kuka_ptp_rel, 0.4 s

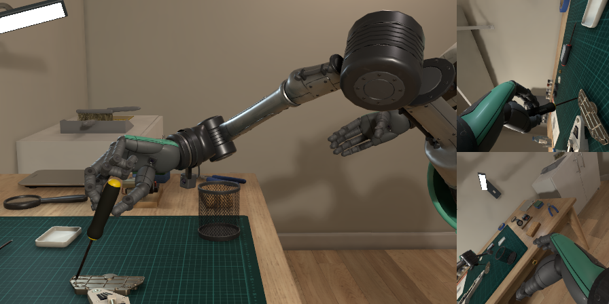R joints 82 37 -37 144 -127 75 -56, 467 51 912, 0 95 -32, 97 -8 -23, 96, tips 15 -12 123, 21 106 124, 4 106 125, -13 107 122, -28 104 102. L joints 13 131 -5 103 47 -83 65, 537 636 873, -35 78 -52, -73 -57 -38, 16, tips 16 -29 125, 24 -59 126, 7 -62 126, -10 -42 60, -22 -40 54. Torso joints 27. Camera -75 1028 1080, 67 -72 -18, -73 -69 0

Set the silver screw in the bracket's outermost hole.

L: PTP_REL {A1 -1.03, A2 -0.08, A3 0.58, A4 -1.31, A5 -0.02, A6 0.56, A7 -0.33}
L: GRIP(1.5)
